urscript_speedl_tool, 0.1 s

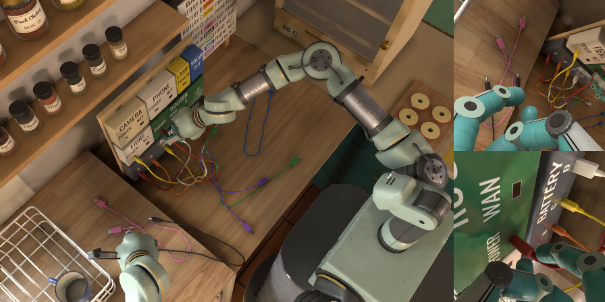R -145 1165 641, -64 76 9, 43 45 -78, 22, tips 0 28 100, 8 12 145, -15 3 144. L -198 1035 290, -28 77 58, -34 -64 69, 21, tips 0 -28 100, 12 -7 146, -11 -7 146. Base. Camera 1333, 2 89 45, 100 -2 0

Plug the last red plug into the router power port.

speedl(in_tool([0.000, 0.000, 0.000, 0.00, 0.00, 0.00]), a=5) # right
rq_move(212) # right
set_thumb([0.000, 0.000, 0.000]) # right
set_index([0.034, -0.038, 0.010]) # right
set_middle([0.000, 0.000, 0.000]) # right
speedl(in_tool([0.000, 0.000, 0.000, 0.00, 0.00, 0.00]), a=5) # left
rq_move(218) # left
set_thumb([0.000, 0.000, 0.000]) # left
set_index([0.000, 0.000, 0.000]) # left
set_middle([0.000, 0.000, 0.000]) # left
set_base([0.000, 0.000, 0.00])
